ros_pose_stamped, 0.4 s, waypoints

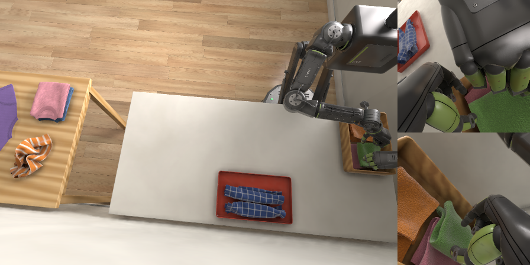R 440 73 113, 27 12 -96, 0 99 12, 22, tips 15 21 124, 15 72 125, 6 44 75, -10 40 66, -21 39 60. L 526 73 109, 0 13 -99, 0 99 13, 22, tips 15 -21 125, 15 -73 126, 6 -44 74, -10 -40 66, -21 -39 59. Base. Camera 784 -716 1125, -29 -3 -96, -10 99 0
right_pose: {position: {x: 0.4403, y: 0.0731, z: 0.1125}, orientation: {x: 0.007, y: 0.989, z: 0.059, w: 0.137}}
right_gripper: {position: 0.0220}
right_thumb: {thumb_x: 0.0151, thumb_y: 0.0211, thumb_z: 0.1241}
right_index: {index_x: 0.0151, index_y: 0.0725, index_z: 0.1253}
right_middle: {middle_x: 0.0065, middle_y: 0.0438, middle_z: 0.0746}
right_ring: {ring_x: -0.0101, ring_y: 0.0402, ring_z: 0.0661}
right_little: {little_x: -0.0215, little_y: 0.0393, little_z: 0.0597}
left_pose: {position: {x: 0.5264, y: 0.0730, z: 0.1088}, orientation: {x: 0.002, y: 0.998, z: 0.063, w: 0.001}}
left_gripper: {position: 0.0220}
left_thumb: {thumb_x: 0.0149, thumb_y: -0.0211, thumb_z: 0.1245}
left_index: {index_x: 0.0154, index_y: -0.0726, index_z: 0.1256}
left_middle: {middle_x: 0.0061, middle_y: -0.0436, middle_z: 0.0742}
left_ring: {ring_x: -0.0096, ring_y: -0.0404, ring_z: 0.0659}
left_little: {little_x: -0.0215, little_y: -0.0390, little_z: 0.0592}
base: {forward: 0.0000, left: 0.0000, turn_left: 0.000}

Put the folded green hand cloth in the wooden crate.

right_pose: {position: {x: 0.4190, y: 0.0988, z: 0.1591}, orientation: {x: -0.015, y: 0.986, z: -0.096, w: 0.133}}
right_gripper: {position: 0.0225}
right_thumb: {thumb_x: 0.0150, thumb_y: 0.0213, thumb_z: 0.1241}
right_middle: {middle_x: 0.0063, middle_y: 0.0436, middle_z: 0.0740}
right_ring: {ring_x: -0.0102, ring_y: 0.0403, ring_z: 0.0656}
right_little: {little_x: -0.0212, little_y: 0.0394, little_z: 0.0599}
left_pose: {position: {x: 0.5181, y: 0.1001, z: 0.1588}, orientation: {x: 0.002, y: 0.998, z: -0.067, w: 0.002}}
left_gripper: {position: 0.0224}
left_thumb: {thumb_x: 0.0149, thumb_y: -0.0212, thumb_z: 0.1246}
left_index: {index_x: 0.0149, index_y: -0.0724, index_z: 0.1257}
left_middle: {middle_x: 0.0060, middle_y: -0.0439, middle_z: 0.0745}
left_ring: {ring_x: -0.0097, ring_y: -0.0405, ring_z: 0.0659}
left_little: {little_x: -0.0213, little_y: -0.0389, little_z: 0.0592}
base: {forward: 0.0000, left: -0.0001, turn_left: 0.000}
